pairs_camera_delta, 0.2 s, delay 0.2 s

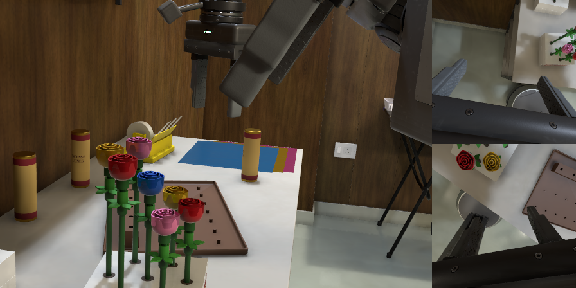R 0 -60 837, -6 97 24, -67 -22 71, 70. L 32 -50 384, -53 78 33, 27 -22 94, 110. Base. Camera 451, 6 -97 -24

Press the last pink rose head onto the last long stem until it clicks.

R: position x=+65 y=-1 z=+34 rotation rx=+0.1 ry=+0.2 rz=-0.5 | L: position x=+0 y=+0 z=+0 | base forward=+0 left=+0 turn_left=+0.0
